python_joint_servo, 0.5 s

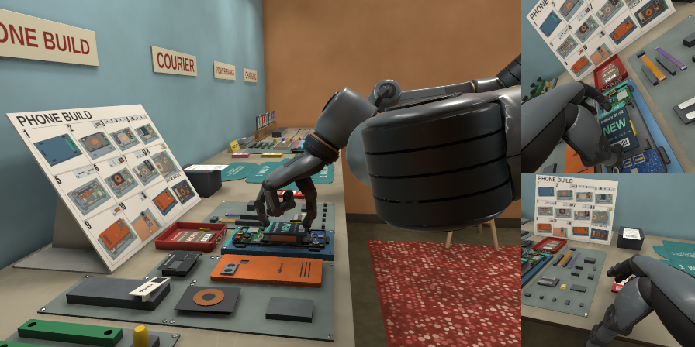R joints 131 137 -142 117 -70 43 -172, 456 -327 909, 4 52 -85, 100 -8 0, 96, tips 17 -13 122, 29 106 123, 6 107 125, -18 107 121. L joints 71 42 -74 120 43 -97 102, 532 0 851, -1 0 -100, -97 -23 0, 38, tips 17 -10 121, 27 -85 122, 6 -45 63, -14 -42 56. Torso joints 522. Base. Camera 403 633 1083, 26 -94 -21, -97 -26 -3
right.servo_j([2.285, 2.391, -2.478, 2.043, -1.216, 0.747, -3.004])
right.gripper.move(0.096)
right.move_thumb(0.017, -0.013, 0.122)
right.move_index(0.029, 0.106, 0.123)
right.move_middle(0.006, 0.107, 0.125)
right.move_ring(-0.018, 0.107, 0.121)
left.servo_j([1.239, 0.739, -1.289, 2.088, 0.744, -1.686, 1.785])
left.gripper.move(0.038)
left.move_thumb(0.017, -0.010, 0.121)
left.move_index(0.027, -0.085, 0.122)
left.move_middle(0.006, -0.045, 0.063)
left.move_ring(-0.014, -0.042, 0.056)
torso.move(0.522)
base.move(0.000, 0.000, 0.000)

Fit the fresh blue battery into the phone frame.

right.servo_j([2.285, 2.391, -2.479, 2.042, -1.215, 0.747, -3.006])
right.move_index(0.029, 0.106, 0.124)
left.servo_j([1.237, 0.717, -1.297, 2.069, 0.728, -1.678, 1.793])
left.gripper.move(0.023)
left.move_thumb(0.017, -0.016, 0.120)
left.move_index(0.026, -0.075, 0.121)
left.move_ring(-0.013, -0.043, 0.056)
